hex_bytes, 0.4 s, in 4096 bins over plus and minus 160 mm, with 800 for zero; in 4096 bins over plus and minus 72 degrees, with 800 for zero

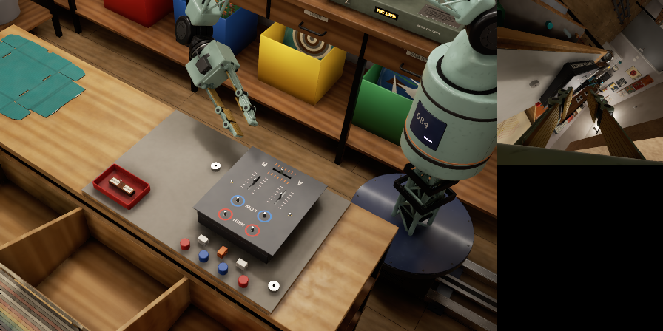R 21 1026 1056, 43 26 -86, 70 -70 14, 40. Base. Camera 1154, 3 75 66, 100 -4 0

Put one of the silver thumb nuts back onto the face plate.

73476582879CA1E5D8C5D800800800
